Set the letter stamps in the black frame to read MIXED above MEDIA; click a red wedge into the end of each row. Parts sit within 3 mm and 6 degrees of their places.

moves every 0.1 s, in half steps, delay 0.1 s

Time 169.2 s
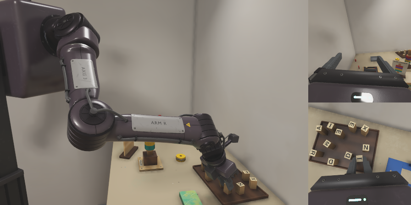C513 R563610411542587525551500414019e466538360 L392519547595507530528524407110e300548465

hold
R498484500
R498466500
R498444502e501494494
R494426511500496500500e507492495
R488422539500488500500
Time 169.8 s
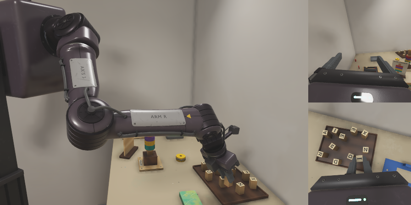C513 R563601411542587525552500414019e466537359 L392519547595507530528524407110e300548465

R482428566500478500500
R473438591500470500500
R464446608502462500500
R457454615502460502500
R453460614500460502500
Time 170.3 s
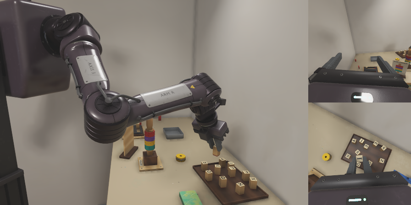C513 R556584434534587536572500431019e475533360 L392519547595507530528524407110e300548465

R451466616500460500500e567466524
R447472616502460500500e569462528
R443478615502460500500
R441482615502458500500
R439484612502460500500
